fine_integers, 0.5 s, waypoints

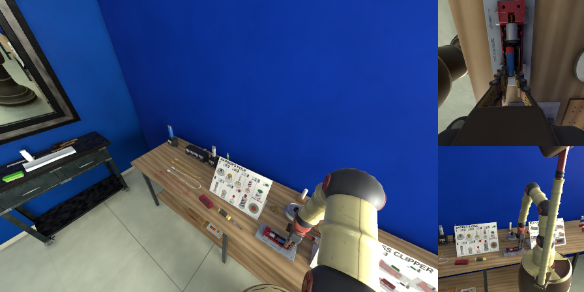R 355 -278 55, 0 1 -100, 72 -70 -1, 17. Base. Camera 62 174 1014, 80 -13 -59, -16 -99 0
35486,-27827,5526,-28856,-12229,23,1714,0,0,0

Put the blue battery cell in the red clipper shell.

35487,-27796,5365,-28898,-12098,32,3214,7,11,0
